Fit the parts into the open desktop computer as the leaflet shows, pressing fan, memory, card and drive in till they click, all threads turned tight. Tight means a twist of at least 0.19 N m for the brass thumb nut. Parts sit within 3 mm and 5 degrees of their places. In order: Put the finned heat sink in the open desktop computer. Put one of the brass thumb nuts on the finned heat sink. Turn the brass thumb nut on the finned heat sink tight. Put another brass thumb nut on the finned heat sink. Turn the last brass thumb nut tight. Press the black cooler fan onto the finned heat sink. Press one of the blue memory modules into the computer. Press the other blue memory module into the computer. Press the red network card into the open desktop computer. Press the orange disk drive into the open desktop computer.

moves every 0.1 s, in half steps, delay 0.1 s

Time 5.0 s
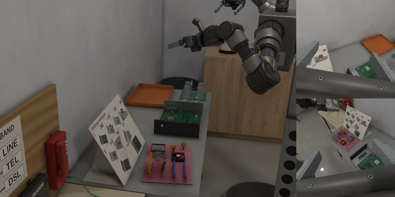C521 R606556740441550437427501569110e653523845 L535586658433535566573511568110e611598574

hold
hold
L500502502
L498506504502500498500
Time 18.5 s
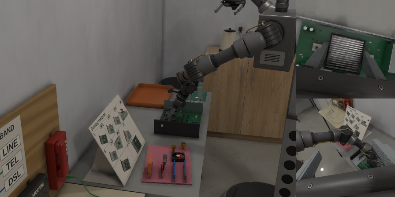C521 R606556740441550437427501569110e653523845 L536712748454588510522500598070e562621683

hold
hold
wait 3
L502486500
L502470498
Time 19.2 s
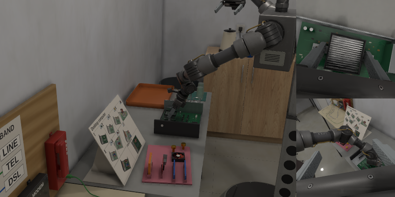C521 R606556740441550437427501569110e653523845 L536712748454588510522500598081e562621684

L499452492500496498500
L498442480500494496494
L496442457504486494500
L498448436511478493488
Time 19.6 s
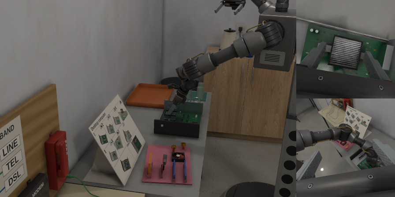C521 R606556740441550437427501569110e653523845 L537703747455589510520500598081e560619681

L495462415513468491500
L496472407515466489494
L494480405517464491500
L494486405517464493493
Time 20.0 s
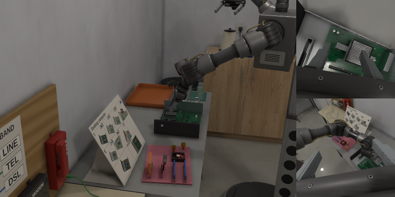C521 R606556740441550437427501569110e653523845 L536695732458590509502491600063e557617666

L494490405517464493500
L494494405515464491495
L496496403515464489500
L496498407513466487494
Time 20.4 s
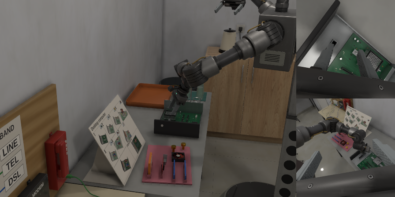C521 R606556740441550437427501569110e653523845 L535692713460591510477480595051e557616646

L498500405511466485500
L498502411510466483497e514476425
L500502412508466481500
L499502416504468478500
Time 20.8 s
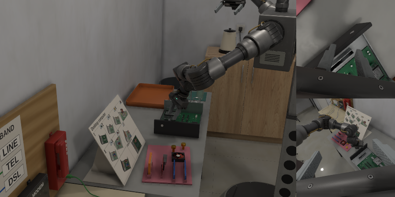C521 R606556740441550437427501569110e653523845 L535692694467594509452476585042e561613628

L499502416502468476500
L499504418502468476500
L501504418500468478500
L501506418498468478500
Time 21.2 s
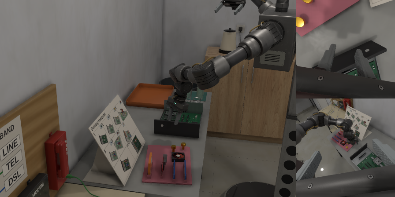C521 R606556740441550437427501569110e653523845 L535693678480598505432482571042e564608617

L501506418498466478500
L499508418498466480500
L499512416497470484500
L499516418497474488500
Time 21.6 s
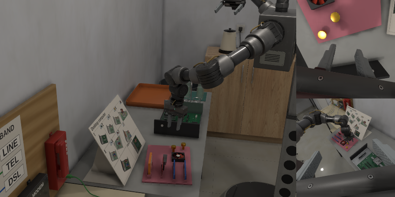C521 R606556740441550437427501569110e653523845 L535694661494600501415494553042e567605610

L499524436499482494500
L498528458
L500528480500496498500
L501520494
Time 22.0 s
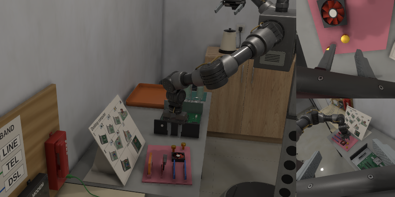C521 R606556740441550437427501569110e653523845 L535699648500600500409500541042e570604605

L500512500
L500508500
hold
hold
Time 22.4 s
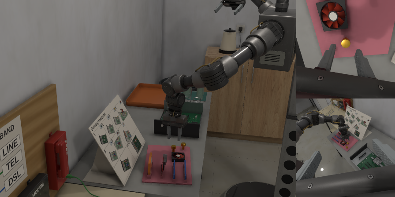C521 R606556740441550437427501569110e653523845 L535702647501600500409500540042e570606606

hold
hold
L500510502
L500520502
L500532502
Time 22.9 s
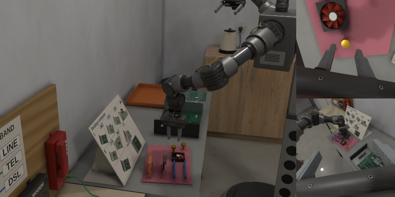C521 R606556740441550437427501569110e653523845 L535702647500600500409500540042e570606606

L498538500
L500540500
L500536500
L502524500
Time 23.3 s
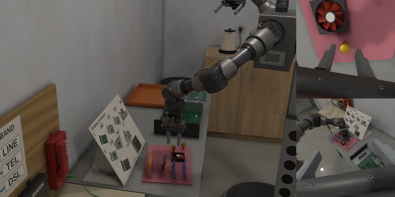C521 R606556740441550437427501569110e653523845 L535710647501600500409501540042e570610609

L500514498
hold
hold
hold
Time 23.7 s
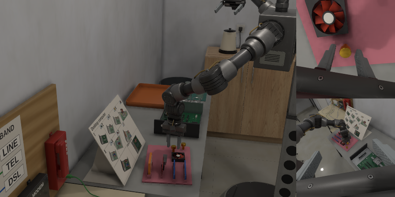C521 R606556740441550437427501569110e653523845 L535713647501600500409500540042e571612610

L500500500500500502460
L500500500500500502460
L500500500500500500462
hold
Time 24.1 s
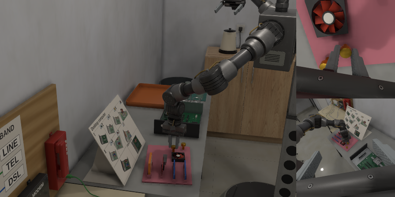C521 R606556740441550437427501569110e653523845 L535713647500600500409500540024e571612609

hold
hold
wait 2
L502482502
L502462502
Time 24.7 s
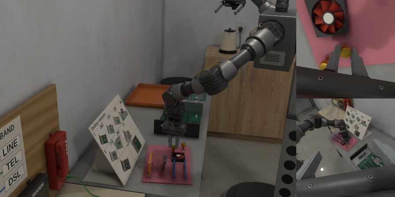C521 R606556740441550437427501569110e653523845 L535713647500600500409500540023e571612610

L501436510500496500500
L502420524500488500500
L502416550502476504500e484470503
L502426574505466508500e477472514
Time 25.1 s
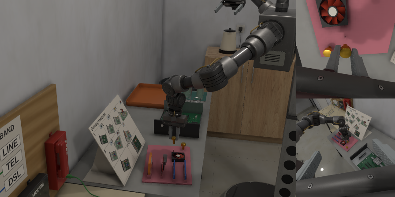C521 R606556740441550437427501569110e653523845 L535700650499600500407499536023e570607607

L502442597509456515500e476482524
L503456611514450519500e479500532
L502468617520448524500e483514537
L502474621524450524500e484528545
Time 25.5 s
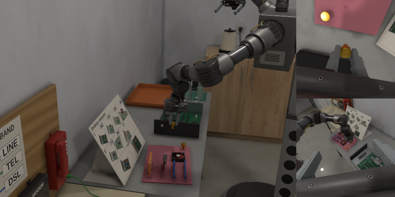C521 R606556740441550437427501569110e653523845 L535689670487599505401487505023e566604611

L504480623524450522500e483536559
L504486623525450518500e482540573
L503492625523450512500e472528590
L506496623522450504500e463506605
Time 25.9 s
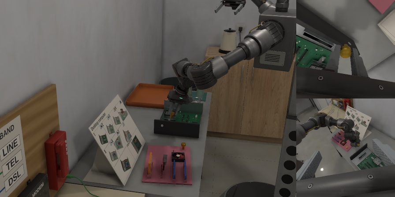C521 R606556740441550437427501569110e653523845 L535686694469594513409475468023e562610623

L510498621517450493500e455484625
L512500619512450483500e456466639
L514504618506450474500e463456651
L514506618503450468500e477454657
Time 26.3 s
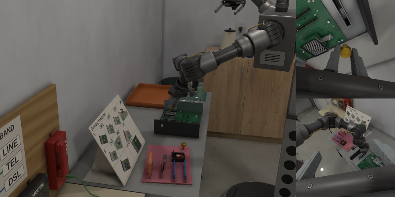C521 R606556740441550437428501569110e653523845 L537686718471595513424485437023e554609646

L516510616499450466500e490452658
L516512614495448467500e511464657
L514516614494448471500
L516524612494450475500
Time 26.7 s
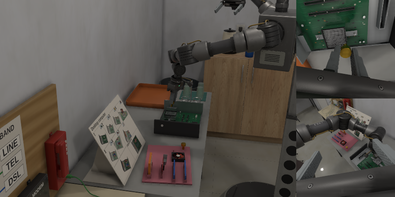C521 R606556740441550437428501569110e653523845 L539689741490599504449498414023e551600678

L514534600495458484500e566510646
L509544585497464492500e578512639
L503550560498476498500e581518609
L501552534500488500500
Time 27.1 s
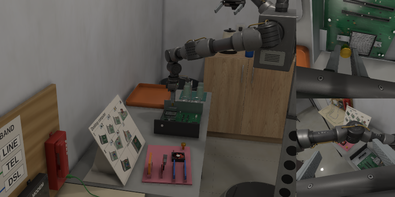C521 R606556740441550437428501569110e653523845 L542696761501600500475500403023e564602708

L499542512
L496530502
L496518498
L498510500
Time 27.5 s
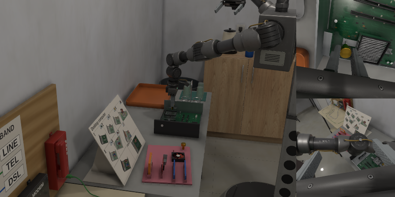C521 R606556740441550437427501569110e653523845 L542703764501600500478500402023e576606722

Le498500496
hold
hold
hold
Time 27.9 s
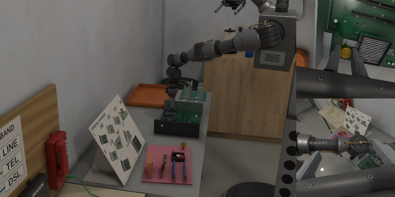C521 R606556740441550437427501569110e653523845 L542704764500600500478500402023e577607723

hold
hold
L500502498
L500504496
L500506496
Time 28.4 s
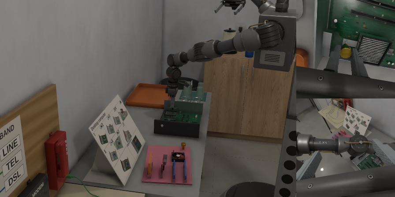C521 R606556740441550437427501569110e653523845 L541704764500600500478500402023e577607722

L500506500
L502506500e502502500
L502506502e500500498
L500510500e504504500
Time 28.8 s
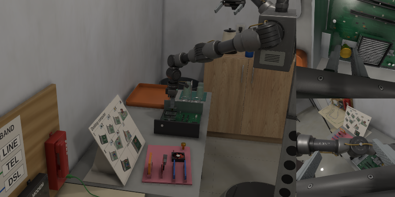C521 R606556740441550437427501569110e653523845 L542705763501600500478500402023e578608723

L500512500e515510507
L500512500e513510507
L500512500e512510505
hold
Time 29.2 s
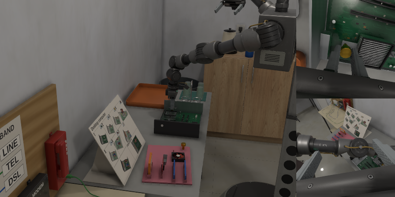C521 R606556740441550437427501569110e653523845 L542708763501600500478500402023e580609724

L500506500
hold
hold
hold
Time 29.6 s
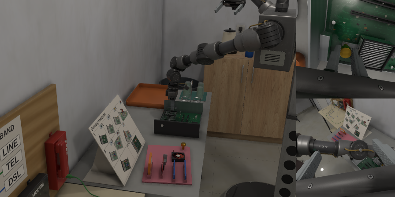C521 R606556740441550437427501569110e653523845 L542709763500600500478500402023e581610724

hold
L498502500500546500500e493496493
L498502498502594500500e485494491
L498502500502622500500
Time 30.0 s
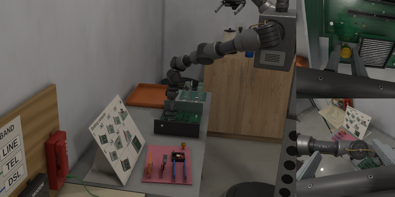C521 R606556740441550437427501569110e653523845 L542709763500600500460500408023e581610724

L498502500500624500500
L498502500500626500500
L498502500500624500500e485484491
L500502500500624500500e492494495
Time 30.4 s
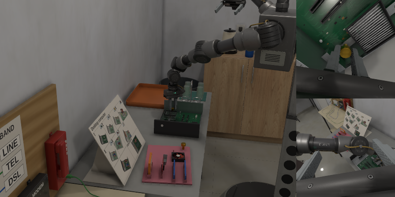C521 R606556740441550437427501569110e653523845 L542709763500600500404500471023e577607722

L500502500500624500500e498500498
L500502500500624500500e500500500
L500502500500624500500e504504500
L500502500500624500500e504504500
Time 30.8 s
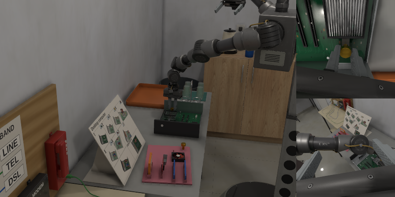C521 R606556740441550437427501569110e653523845 L541709763500600500415500553023e575606721

L500502500500624500500e502502500
L500502500500624500500e500500500
L500502500500626500500e500502500
L502502500500624500500e502502500
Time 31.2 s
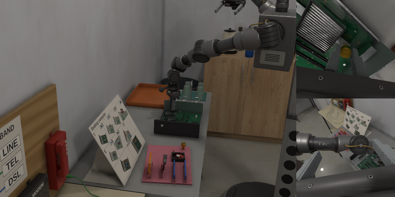C521 R606556740441550437427501569110e653523845 L541709763500600500485500599023e575606721

L502502500500624500500e502502500
L502502498500624500500e500504500
L502502498500624500500
L502502498500624500500e498502500
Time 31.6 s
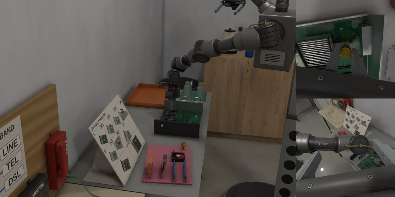C521 R606556740441550437427501569110e653523845 L541709764500600500564500577023e576606721

L502502498500626500500e502506502
L500502498500624500500e504506502
L500502498500624500500e500500502
L500502498500624500500e500500502
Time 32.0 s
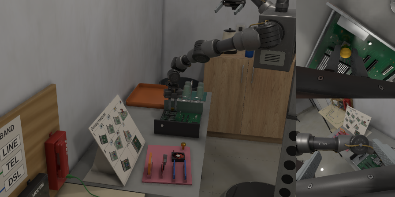C521 R606556740441550437427501569110e653523845 L541709764500600501600500501023e575606721

L500502498500626500500e500500500
L500502498500624502500e496498500
L500502498500616502500
L500502498500576500500
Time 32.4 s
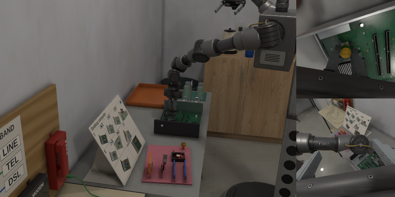C521 R606556740441550437427501569110e653523845 L542709764500600500566500425023e575605721

L500502498500532500500
hold
L498502498500500500500
hold
hold
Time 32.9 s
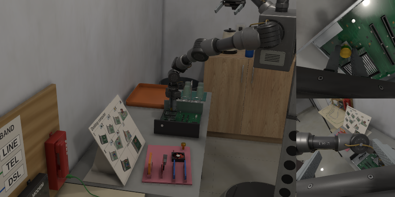C521 R606556740441550437427501569110e653523845 L542709764500600500546500411023e574604721

L500500500500500500500
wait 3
L500500500500500500500
hold
hold
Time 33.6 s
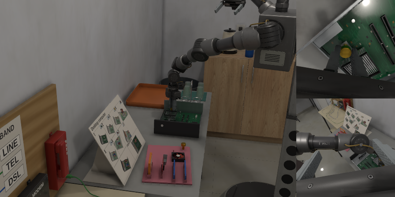C521 R606556740441550437427501569110e653523845 L542709764500600500546500411023e574604721

hold
L500500500500500500510
L500500498500498500505
L498502498
hold
L500500500500488500500
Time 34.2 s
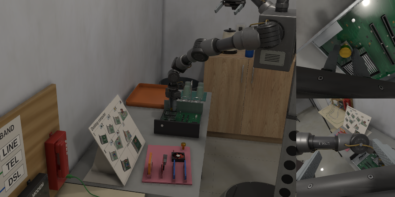C521 R606556740441550437427501569110e653523845 L541709763500600500547500412028e574604721

L500498500500448500500
L500500500500404500500
L500500500500380500500
L502500500500376500500
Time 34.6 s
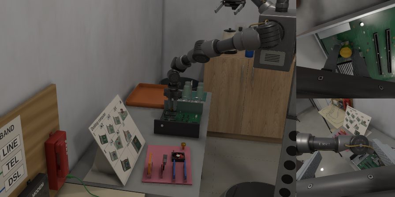C521 R606556740441550437427501569110e653523845 L541709763500600501580500439028e575606721

L500500498498374500500e521516512
L500502498498376500500e515510509
L500500500500378500500e506504504
L500500500500376500500e500500500
